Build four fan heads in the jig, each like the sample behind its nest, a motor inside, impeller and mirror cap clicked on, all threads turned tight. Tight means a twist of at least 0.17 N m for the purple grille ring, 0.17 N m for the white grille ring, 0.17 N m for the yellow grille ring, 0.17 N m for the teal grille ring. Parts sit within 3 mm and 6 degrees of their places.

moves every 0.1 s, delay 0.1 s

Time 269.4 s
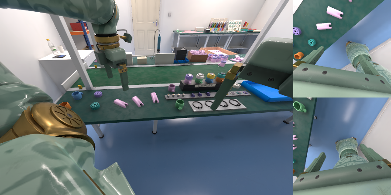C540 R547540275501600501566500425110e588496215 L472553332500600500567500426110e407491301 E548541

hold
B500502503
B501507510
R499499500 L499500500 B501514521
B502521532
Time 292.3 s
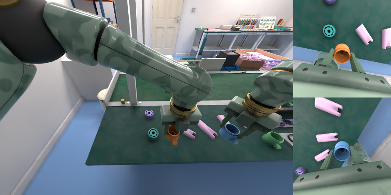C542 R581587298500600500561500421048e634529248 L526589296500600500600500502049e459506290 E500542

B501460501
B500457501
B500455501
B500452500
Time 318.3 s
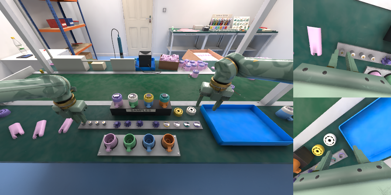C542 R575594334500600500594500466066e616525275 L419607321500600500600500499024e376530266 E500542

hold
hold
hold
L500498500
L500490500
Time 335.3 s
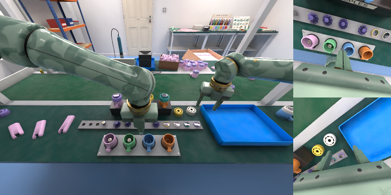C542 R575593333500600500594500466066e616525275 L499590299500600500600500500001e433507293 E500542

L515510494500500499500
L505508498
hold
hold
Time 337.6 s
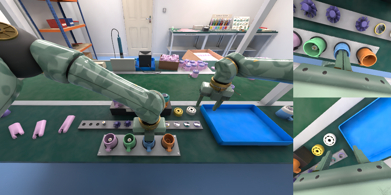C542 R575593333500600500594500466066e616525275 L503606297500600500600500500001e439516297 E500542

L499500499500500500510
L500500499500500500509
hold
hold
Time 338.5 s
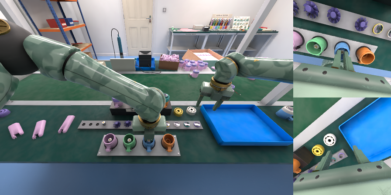C542 R575593333500600500594500466066e616525275 L503600297500600500600500500010e436511295 E500542

L469476512
L456493517499500500514
L449503521
L448506521
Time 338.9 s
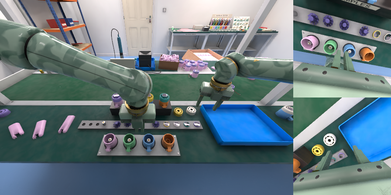C542 R575593333500600500594500466066e616525275 L489592303501600500600499500024e419510291 E500542

L449506520
L448506520
L449506521
L449506521
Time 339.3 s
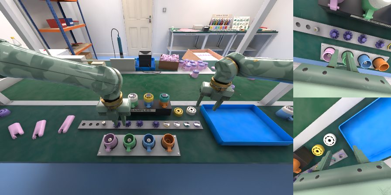C542 R575593333500600500594500466066e616525275 L467595312501600499600499500024e401516286 E500542

L452506520501500501500
L456506518
L470510512
L484513506
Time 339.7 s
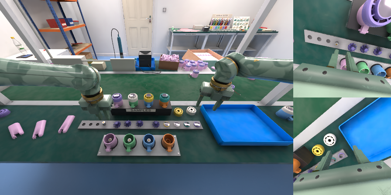C542 R575593333500600500594500466066e617525275 L448598320501600500600499500024e391521280 E500542

L495509502
L499503500
hold
hold
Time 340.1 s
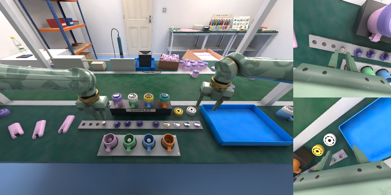C542 R575593333500600500594500466066e616525275 L445601321500600500600500500024e390522280 E500542

hold
L501506499
L501511498
L501514498
L501512499
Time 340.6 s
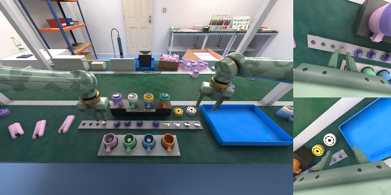C542 R575593333500600500594500466066e616525275 L446604320500600500600500500024e391524281 E500542

L500507499
L500502499
hold
hold
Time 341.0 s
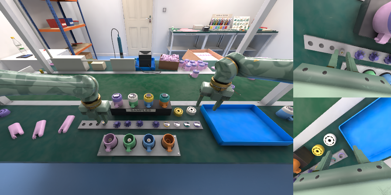C542 R575593333500600500594500466066e616525275 L446607320500600500600500500024e391525281 E500542

L500500500500500500476
hold
hold
L500499499
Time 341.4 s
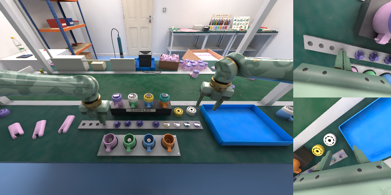C542 R575593333500600500594500466066e616525275 L446607320500600500600500500001e391526281 E500542

L500493499
L500483499
L508475497
L522470493
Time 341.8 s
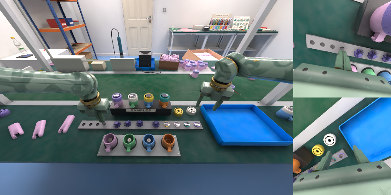C542 R575593333500600500594500466066e617525275 L447601320500600500600500500001e391522280 E500542

L538473489
L549484485
L553493483
L555495483
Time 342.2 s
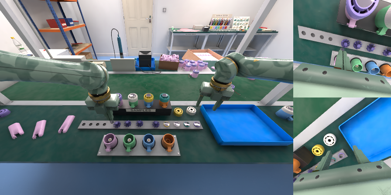C542 R575593333500600500594500466066e616525275 L465594315500600500600500500001e403515286 E500542

L556495483
L556495483
L556495482
L556495483
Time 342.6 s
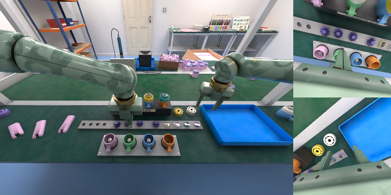C542 R575593333500600500594500466066e616525275 L489592308500600500600500500001e423511293 E500542

L556495483
L555495483
L554496483
L552496484
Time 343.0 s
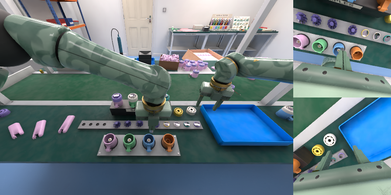C542 R575593333500600500594500466066e616525275 L512590300500600500600500500001e445509294 E500542

L542500488
L527507492
L512510496
hold
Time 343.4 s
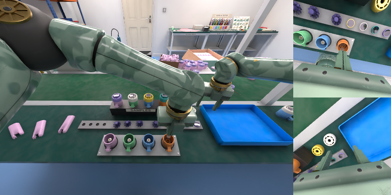C542 R575593333500600500594500466066e616525275 L524592297500600500600500500001e457511293 E500542

hold
L500499500
hold
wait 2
L500507500
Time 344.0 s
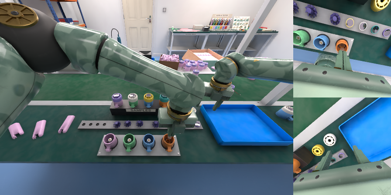C542 R575593333500600500594500466066e616525275 L525593297500600500600500500001e457511293 E500542

L500516500
L500520499
L499519499
L499516499
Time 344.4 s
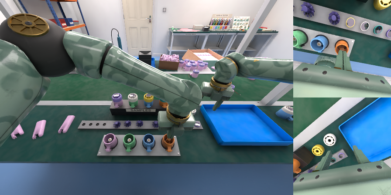C542 R575593333500600500594500466066e616525275 L525599297500600500600500500001e458516294 E500542

L500513500
L500511500
L500512499
L500514500
